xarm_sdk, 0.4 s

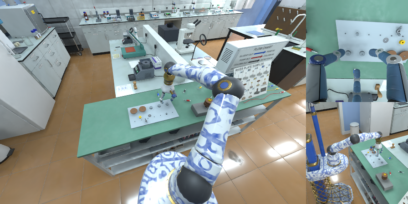R 580 -11 140, 2 1 -100, 29 96 2, 68, tips 0 -42 146, 36 21 147, -36 21 147. Base. Camera 19 143 732, 67 -7 -74, -10 -99 0
arm.set_servo_cartesian([580.3, -11.0, 139.9, 179.0, 0.7, 163.2])
arm.set_gripper_position(406)
arm.move_thumb(0.0, -41.9, 146.5)
arm.move_index(36.2, 21.0, 146.8)
arm.move_middle(-36.3, 21.1, 146.9)
base.move(0.0, 0.0, 0.0)

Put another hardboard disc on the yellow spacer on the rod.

arm.set_servo_cartesian([589.8, 89.3, 120.2, 179.3, 0.6, 164.5])
arm.set_gripper_position(408)
arm.move_thumb(0.0, -42.0, 146.4)
arm.move_index(36.3, 21.0, 146.7)
arm.move_middle(-36.9, 21.3, 147.0)
base.move(0.0, 0.2, 0.0)
